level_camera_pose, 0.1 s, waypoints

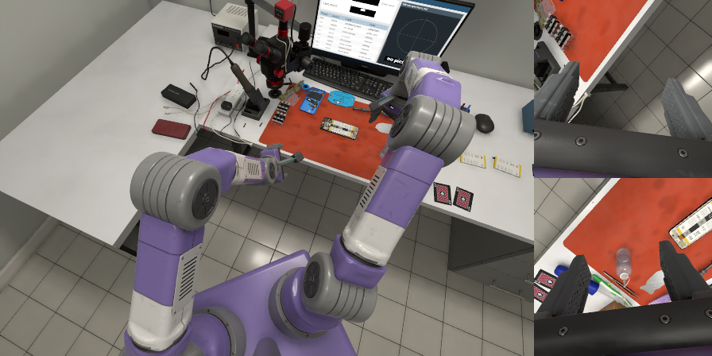R 371 638 536, 2 100 3, -57 -1 82, 74. L 45 718 459, 30 73 62, 17 59 -79, 88. Camera 885, 0 88 48, 100 0 0
R593660384502600503443499582074 L511680365530573562517559421088

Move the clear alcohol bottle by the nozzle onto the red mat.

R601663387503600504478496597071 L521685370536557574552553433085
